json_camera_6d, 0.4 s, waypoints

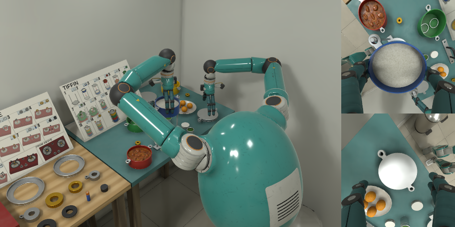R 202 -43 1847, 0 82 57, 18 56 -81, 126, tips 0 -75 146, 12 74 147, -12 74 147. L -15 -50 1576, 0 81 58, -18 -57 80, 109, tips 0 63 147, 12 -63 147, -12 -63 147. Base. Camera 1945, 0 -82 -57
{"right": {"position": [0.202, -0.043, 1.847], "rotation": [0.984, -0.106, 0.145, 0.180, 0.558, -0.810], "gripper": 0.126, "thumb": [0.000, -0.075, 0.146], "index": [0.012, 0.074, 0.147], "middle": [-0.012, 0.074, 0.147]}, "left": {"position": [-0.015, -0.050, 1.576], "rotation": [-0.984, 0.104, -0.146, -0.180, -0.574, 0.799], "gripper": 0.109, "thumb": [0.000, 0.063, 0.147], "index": [0.012, -0.063, 0.147], "middle": [-0.012, -0.063, 0.147]}, "base": [0.000, 0.000, 0.000]}

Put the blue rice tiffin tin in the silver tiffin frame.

{"right": {"position": [0.202, -0.043, 1.847], "rotation": [0.984, -0.106, 0.145, 0.180, 0.558, -0.810], "gripper": 0.126, "thumb": [0.000, -0.075, 0.146], "index": [0.012, 0.074, 0.147], "middle": [-0.012, 0.074, 0.147]}, "left": {"position": [-0.016, 0.043, 1.641], "rotation": [-0.984, 0.103, -0.144, -0.177, -0.576, 0.798], "gripper": 0.094, "thumb": [0.000, 0.041, 0.148], "index": [0.012, -0.046, 0.149], "middle": [-0.012, -0.045, 0.150]}, "base": [0.000, 0.000, 0.000]}
